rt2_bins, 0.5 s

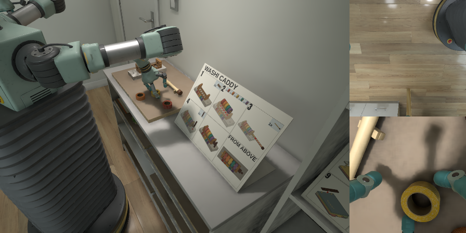R 518 -264 46, 33 -18 -93, -81 45 -37, 71, tips 0 -44 147, 38 22 146, -37 22 146. L 288 446 316, 0 0 -100, 0 -100 0, 142, tips 0 82 147, 71 -41 147, -71 -41 147. Base. Camera -273 -816 650, 67 38 -63, 49 -87 0

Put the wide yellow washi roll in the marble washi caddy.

0 128 128 128 128 128 128 168 128 137 127 120 123 128 136 123 127 128 128 128 128 128 128 0 128 128 128 128 128 128 128 128 128 128 128 128
